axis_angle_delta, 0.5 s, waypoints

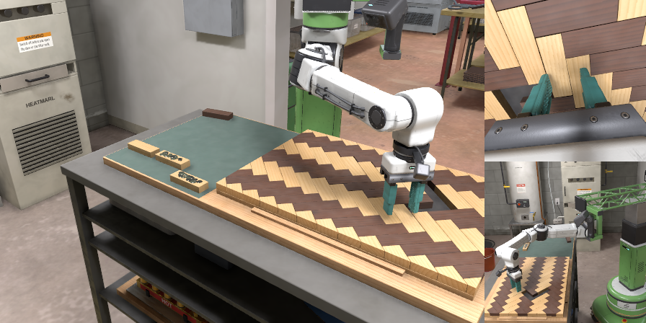R 953 178 79, 0 0 -100, 27 -96 0, 46. Base. Camera 1833 -20 618, -88 -15 -45, -16 99 -2

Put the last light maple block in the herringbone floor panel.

position: -7.7 -17.4 1.6; rotation: 0.00 -0.01 1.00 11.3
base: 0.0 0.0 0.0
